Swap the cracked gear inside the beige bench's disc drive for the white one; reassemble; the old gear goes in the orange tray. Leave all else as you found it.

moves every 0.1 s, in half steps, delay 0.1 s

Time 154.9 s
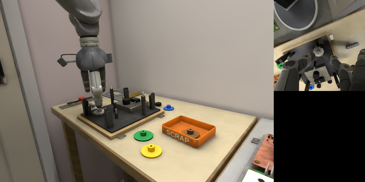C515 R464532380501600500475500597025t500475676i530624658m500523678r470616665e414408315

R576454509499576502500r500505496
R589466512500590500500i500502498r500505496e508518548
R593476513500594500500r500504496e509526561
R594484511500596500500e516532568
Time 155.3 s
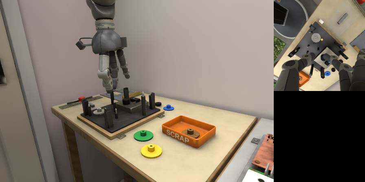C515 R481523382500600500535500594025t500475676i530623658m500523678r470621660e416412324

R596488510500596500500r500504496
R596494512501596498500r500503497
R596502512501596498500
R596510512501596498500
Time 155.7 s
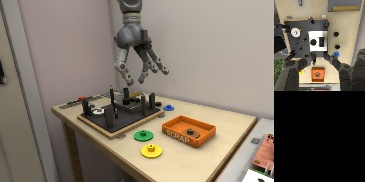C515 R503521385500600500590500544025t500475676i530623659m500523678r470621661e423422340

R592524511501590498500r500503497
R582542509501582498500e546572566
R566558507501566498500r500503497e539568557
R545570506503544499500r500503497e530554541
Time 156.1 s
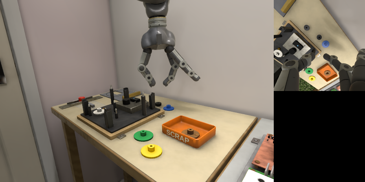C515 R522528387499600499598500479025t500475676i530623659m500523678r470619662e433438355

R525564503503524499500r500503497
R508546501501510498500r500506494
R500526500
R498510499
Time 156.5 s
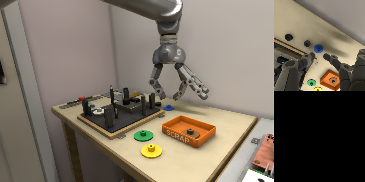C515 R527540388499600499593500462025t500475676i530623659m500523678r470618663e437444359

R501502498
hold
hold
R500508500
R499518502
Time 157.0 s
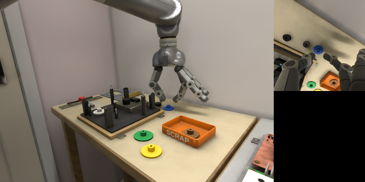C515 R527541388500600500593500463025t500475676i530623659m500523678r470619662e437444359

R497524501
R498524499
R500522500
R500516500
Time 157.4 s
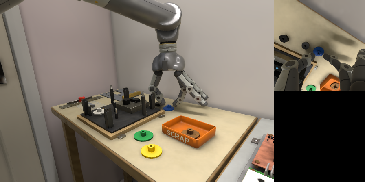C515 R526546388500600500593500463025t500475676i530623659m500523678r470619662e437446361

R500508500
hold
hold
Rt500505500i500502498m500495500
hold
